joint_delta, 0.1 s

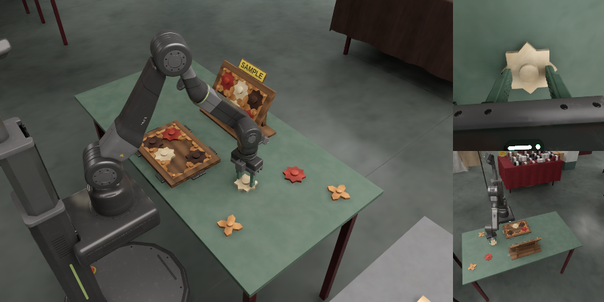R joints 19 43 93 0 44 -30, 486 -217 25, 0 0 -100, 18 -98 0, 50. Torso joints 433. Base. Camera -176 -945 1061, 46 58 -67, 79 -62 0

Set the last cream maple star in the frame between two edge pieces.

R500502499500500500460 B500500500
